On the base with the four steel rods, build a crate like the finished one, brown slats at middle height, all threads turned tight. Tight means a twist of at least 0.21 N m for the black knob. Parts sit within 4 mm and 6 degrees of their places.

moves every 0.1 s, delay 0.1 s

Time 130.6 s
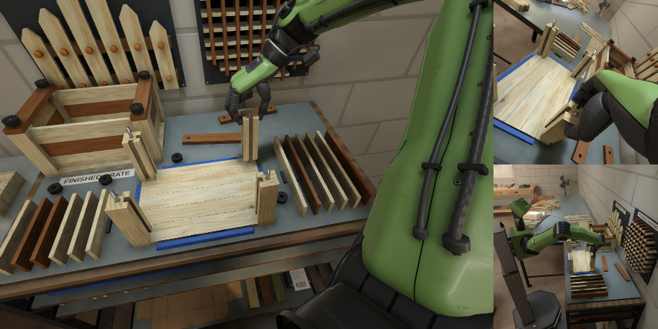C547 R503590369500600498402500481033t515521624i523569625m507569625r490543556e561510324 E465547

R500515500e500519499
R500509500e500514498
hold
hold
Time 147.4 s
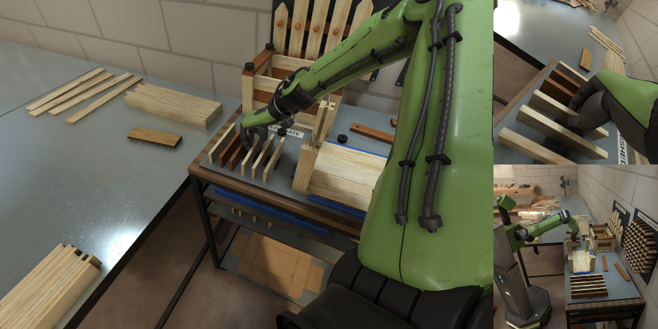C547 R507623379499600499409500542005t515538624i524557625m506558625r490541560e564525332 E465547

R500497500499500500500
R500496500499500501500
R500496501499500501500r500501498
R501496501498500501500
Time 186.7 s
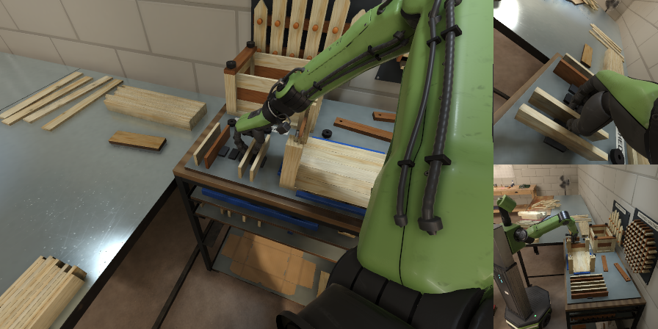C547 R504623375502600503406501535014t515532624i524561625m506561625r490540566e562523331 E465547

R499500500
Rt500505500i500495500m500495500
hold
Ri500495500m500495500
Rt500499500i499496500m500499500
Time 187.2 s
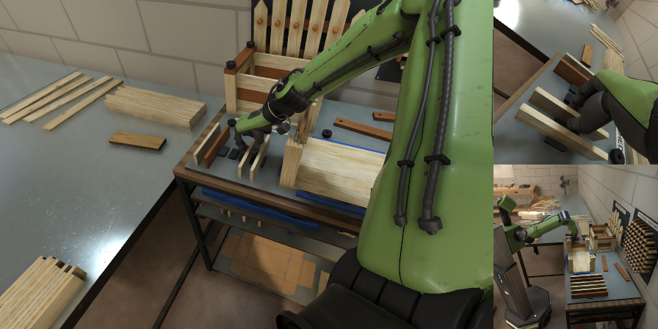C547 R504622375502600504406501535007t515535625i524557626m506557626r490540566e562523331 E465547

Rt501505499i499498499m500498499
Rt501510497i499496498m500497498r500500497
Rt502514495m500495497
Rt501512496i499495498r500500497
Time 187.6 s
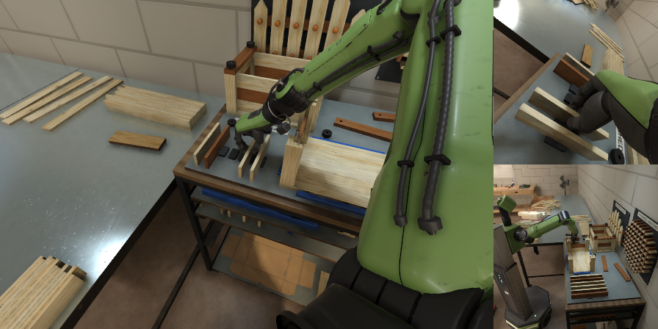C547 R504622375502600504406501535005t515536624i524557625m506557625r490540564e562523331 E465547

Ri498493498m500494497r500500497
Rr500500497
Rr500500497
hold
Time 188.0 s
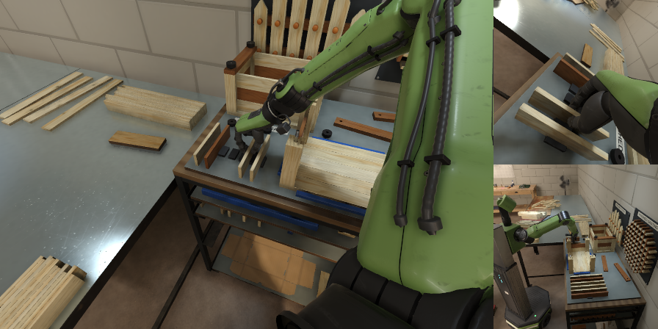C547 R504622375502600503406501535005t515537624i523556626m507557625r490540560e562523331 E465547

Ri499494498m499494498r500501497
hold
R499499500
R500497500499500501500r500501498
R500496501498500501500
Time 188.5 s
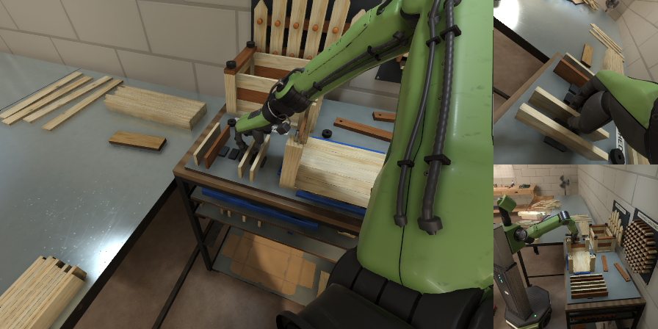C547 R504622375502600503406501535005t515536624i524556626m506557625r490541557e563522331 E465547

R500496501498500501500
R500496501498500501500
R500494501498500501500
R500491501497500502500
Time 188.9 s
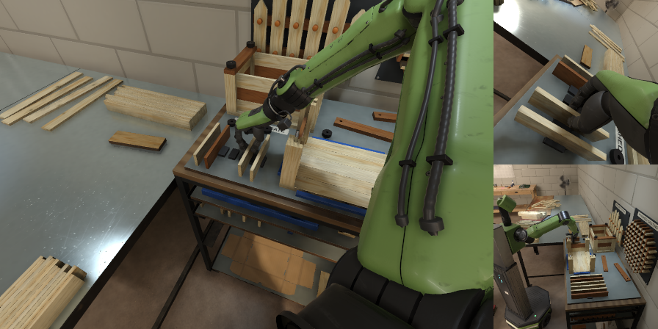C547 R504621376501600501406500535005t515536624i524556626m506557625r490542556e563522331 E465547

R500485502496499503500
R501477503495497503500
R502467505496493503500
R504458507498488502500
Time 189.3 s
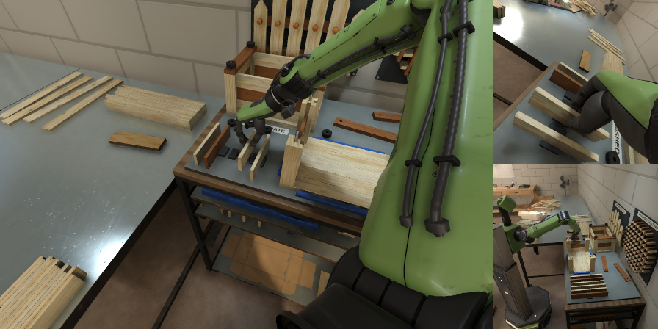C547 R504613377496600494405498532005t515536624i524556626m506557625r490542556e565520329 E465547

R506453507500484501500
R508450505501483500500
R509451503501483499500
R510454501501485499500
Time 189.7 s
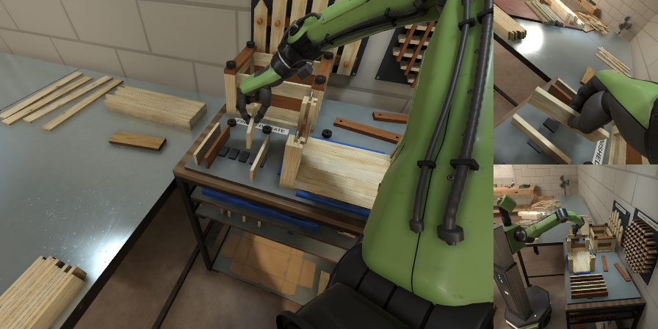C547 R507592379496600493401497510005t515536624i524556626m506557625r490542556e563514326 E465547

R509462499501488499500
R507472498501491499500
R505484498500494499500
R502493500500498500500
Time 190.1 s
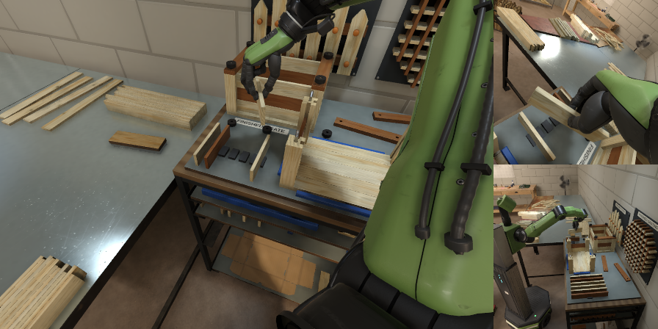C547 R510578379499600495400498493005t515536624i524556626m506557625r490542556e562510324 E465547

hold
hold
hold
hold
R501495499501497500500
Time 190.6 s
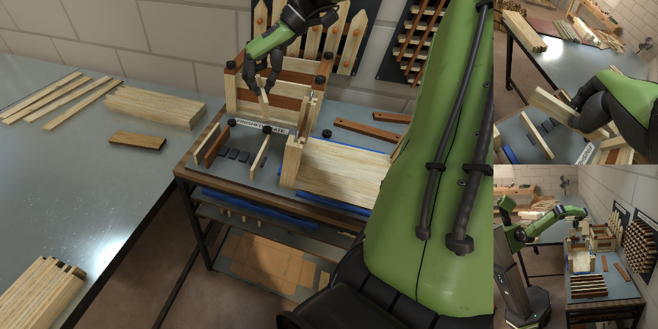C547 R511577379499600495400498492005t515536624i524556626m506557625r490542556e562510324 E465547

R503489499503494501500
R504482499504492501500
R505479499505491502500
R504481499505492501500
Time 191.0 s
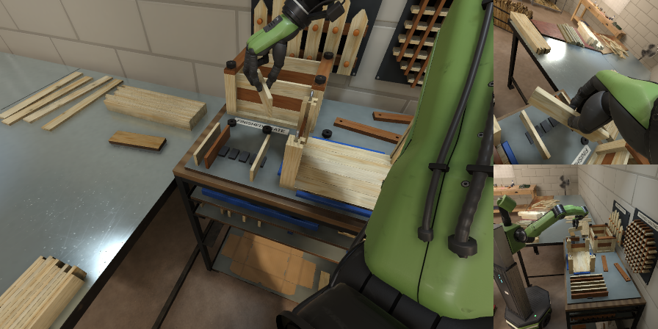C547 R512572379498600499401497483005t515536624i524556626m506557625r490542556e563508322 E465547

R504486499503494501500
R502493499502496500500
hold
R500500500500500500500
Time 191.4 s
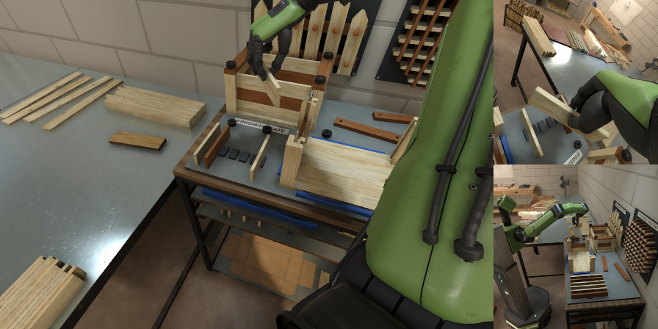C547 R513567379496600503403497475005t515536624i524556626m506557625r490542556e563507321 E465547

hold
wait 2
B500500497
B500500488
B500500474
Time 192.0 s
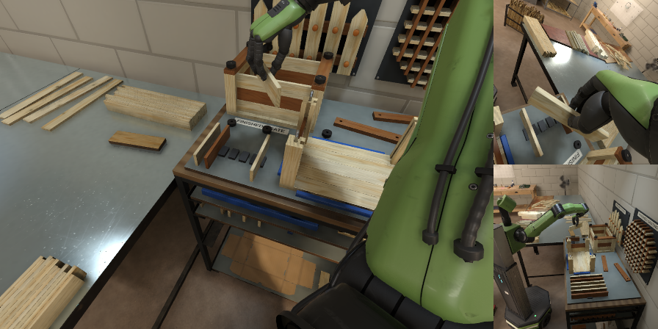C547 R513567379496600503403497475005t515536624i524556626m506557625r490542556e563508321 E465547

B500500459
R502499500 B500500447
B500500438
B500500431
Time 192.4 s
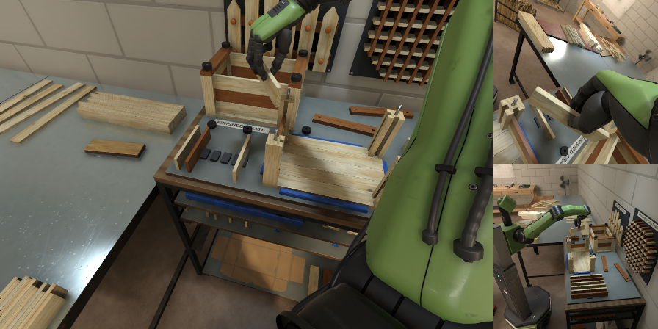C547 R513567379496600503403497475005t515536624i524556626m506557625r490542556e563508321 E465547

B500500426
B500500424
B500500425
B500500428
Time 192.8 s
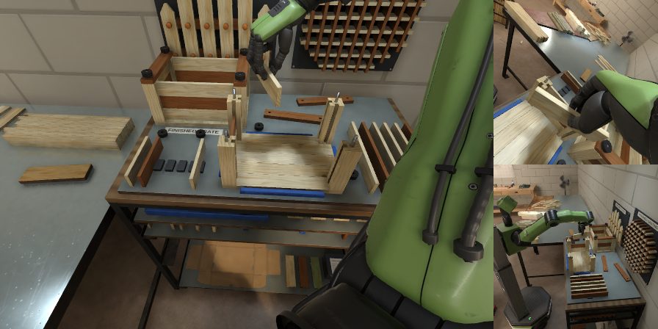C547 R514567379496600503403497475005t515536624i524556626m506557625r490542556e566508320 E465547

B500500433
B500500442
Rt500511497r499501500 B500500452
B500500465
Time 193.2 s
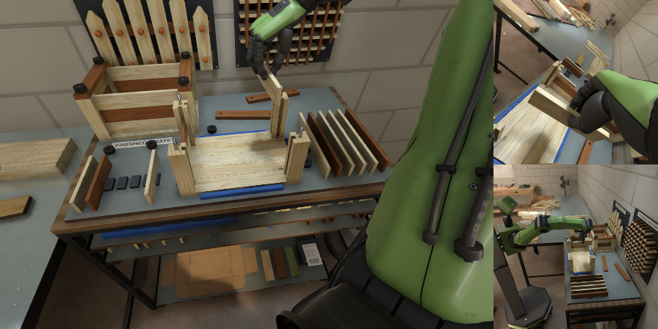C547 R514567379496600503403497475005t515536624i524556626m506557625r490542556e564508321 E465547

B500500479
R498500500 B500500492
R498500499
hold
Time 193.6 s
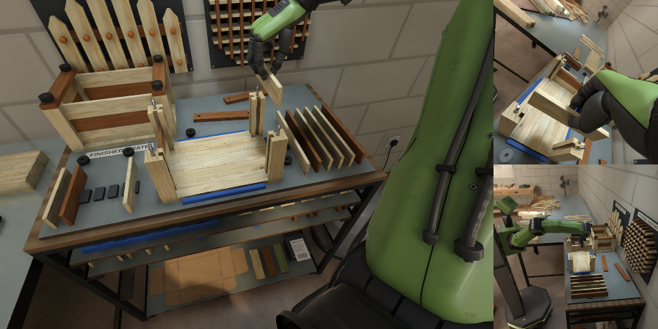C547 R513567379496600503403497475005t514536624i524556626m506557625r489543556e563508321 E465547

hold
hold
R500499500
R500494500e500494500
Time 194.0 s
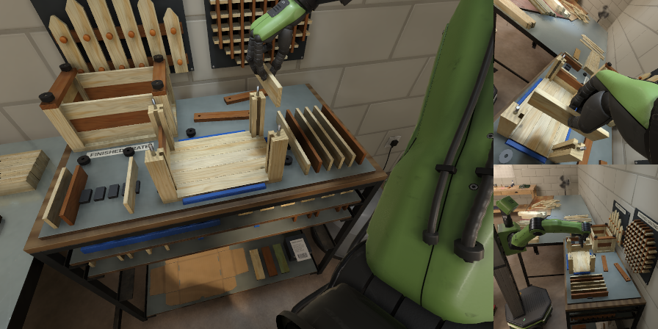C547 R513567379496600503403497475005t514536624i524556626m506557625r489543556e563507321 E465547

R500486500e500486500
R500478499e500479499
R499474499e500477499
R499474500e499476499
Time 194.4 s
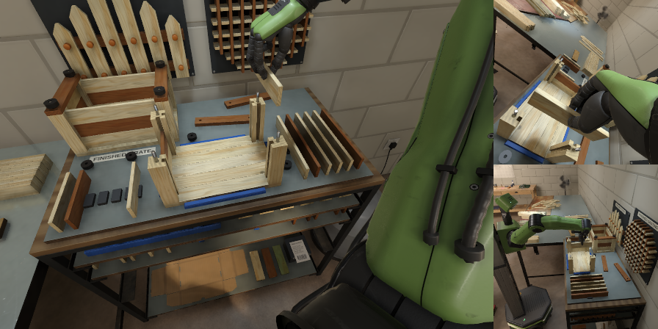C547 R513565379496600503403497475005t514536624i524556626m506557625r489543556e563507321 E465547

R500477500e500477500
R500482500e501480501
R500490500e501486501
hold
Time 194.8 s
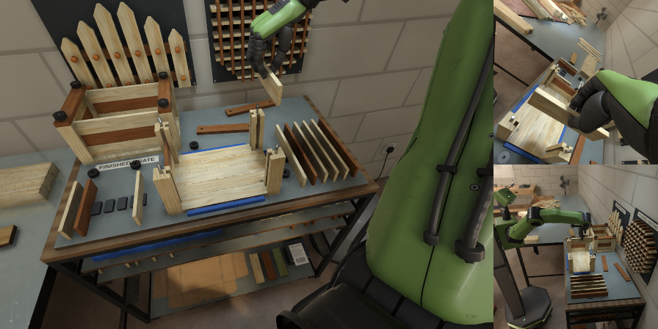C547 R513567379496600503403497475005t514536624i524556626m506557625r489543556e563507321 E465547

hold
hold
hold
R500500500
R500506500
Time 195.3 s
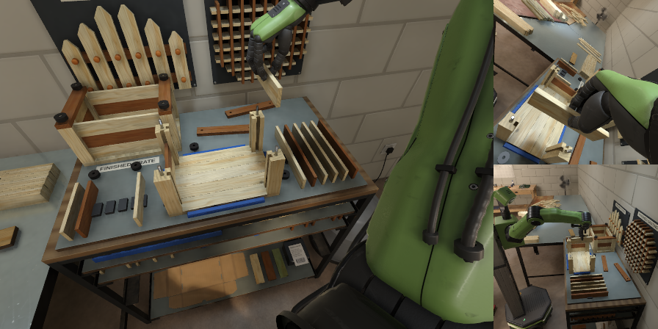C547 R513567379496600503403497475005t514536624i524556626m506557625r489543556e563508321 E465547

R501515501499500500500
R502527502498501500500
R503536502497502500500
R503541501
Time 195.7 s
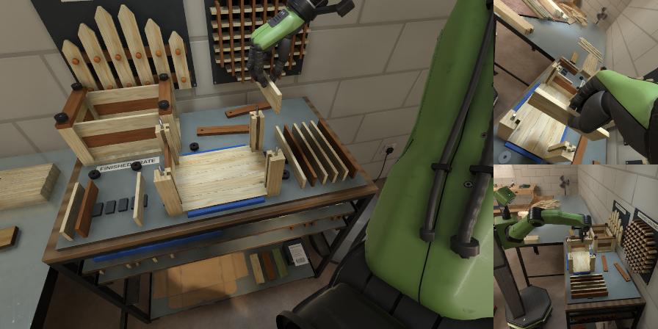C547 R514575380496600501403496476005t514536624i524556626m506557625r489543556e564512324 E465547

R502542500
R500536499
R500527499501501499500
R500518499
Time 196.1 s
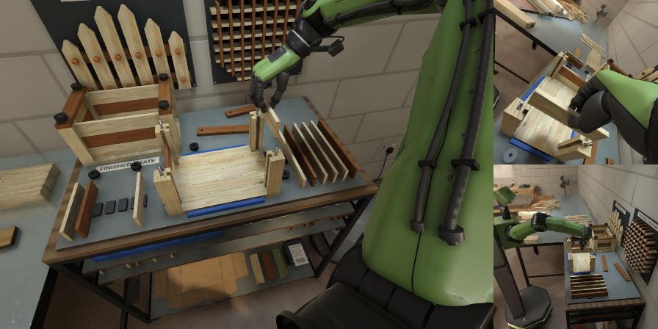C547 R515592379496600500403496477005t514536624i524556626m506557625r489543556e565518328 E465547

R500511500
R499508500
R499507500
hold
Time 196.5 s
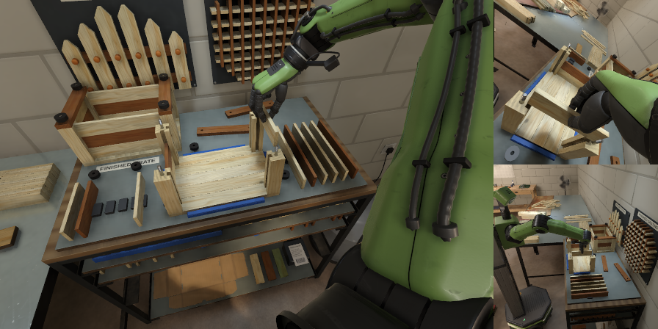C547 R515597380497600501403497478005t514536624i524556626m506557625r489543556e565519329 E465547

R500501500500500500500
hold
hold
R500501499
R500504499
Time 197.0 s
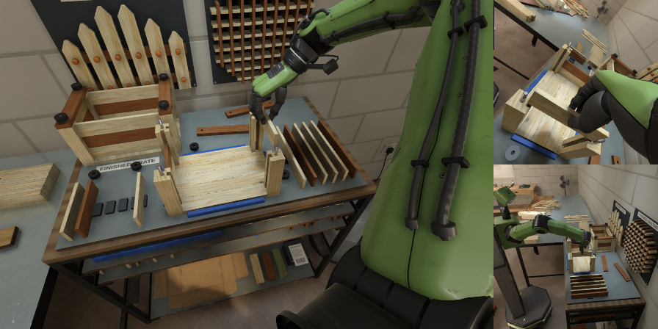C547 R515598380497600501403497478005t514536624i524556626m506557625r489543556e565519329 E465547

R501506499
R501506499
R499504499
R498502500501501500500
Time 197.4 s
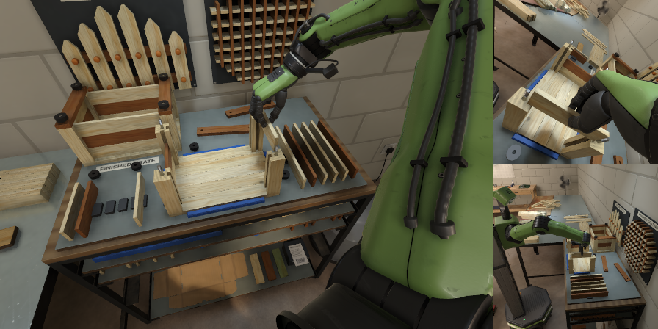C547 R515600379497600501403497478005t514536624i524556626m506557625r489543556e565520329 E465547

R499500501
R500500502501500500500
R500501501
R498502500501500500500
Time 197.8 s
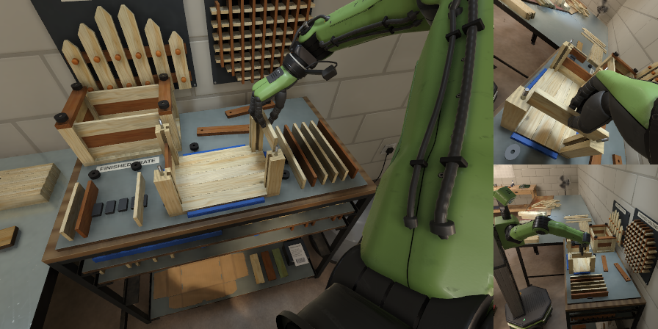C547 R515601380497600502402497478005t514536624i524556626m506557625r489543556e565520329 E465547

R499503499
R501503500
R501503499
hold
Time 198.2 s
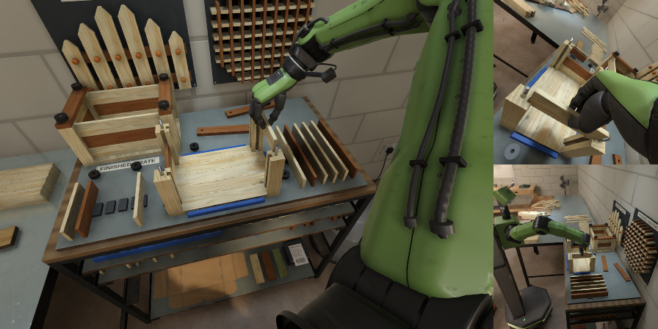C547 R515602380497600503402497478005t514536624i524556626m506557625r489543556e565521329 E465547

hold
hold
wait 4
R500501499t502512496i500495498
R500506499e500506500
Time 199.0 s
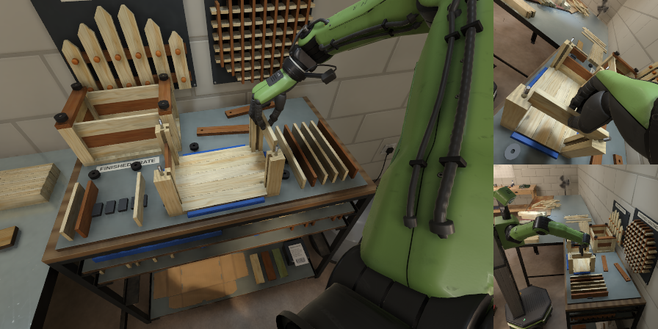C547 R515602379497600502402497478005t514536624i524556626m506557625r489543556e565521329 E465547

R500514500e500514500
R500520500e500520500
R500525500e500522501
R500525500e500522501
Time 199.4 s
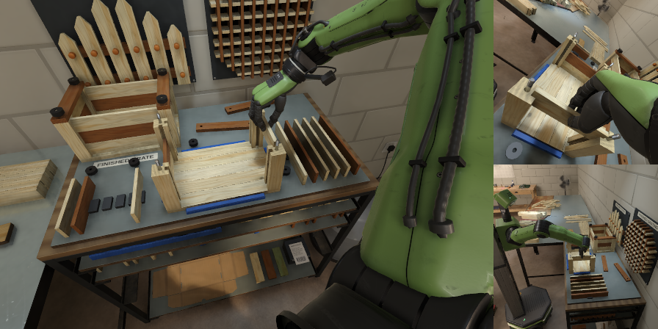C547 R515604379497600503402498478005t515537624i525556625m506557625r489543556e565521329 E465547

R500523500e500522500
R499520500e500521500
R499521500e500522500
R500522500e500522500
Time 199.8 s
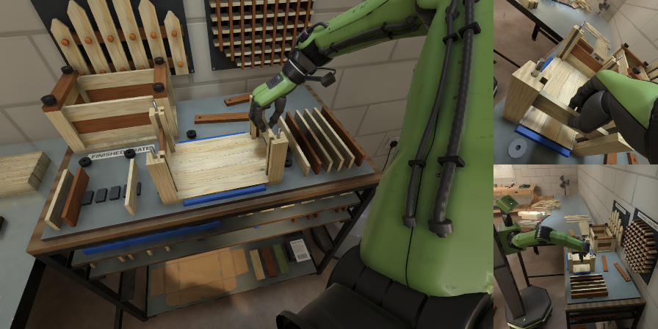C547 R515604379497600503402498478005t515537624i525556625m506557625r489543556e565521330 E465547

R500523500e500522500
R500522500e500522500
R500522500e500522500
R500520500e500521500
